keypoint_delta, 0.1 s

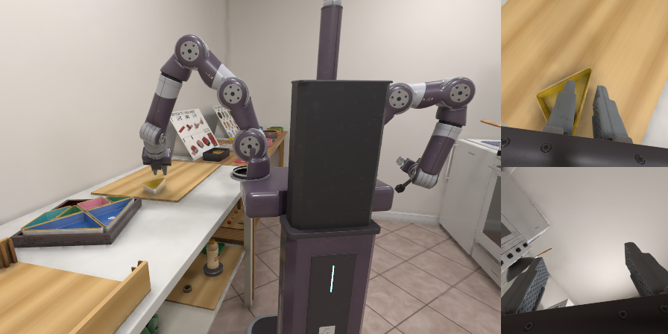R 661 294 1047, 37 9 93, -82 -44 37, 94. L -346 294 979, -18 74 65, 98 9 17, 24. Base. Camera 382, 0 27 96, 100 0 0

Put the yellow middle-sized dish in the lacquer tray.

R500500500 L511499507474502495477502481 B500500500
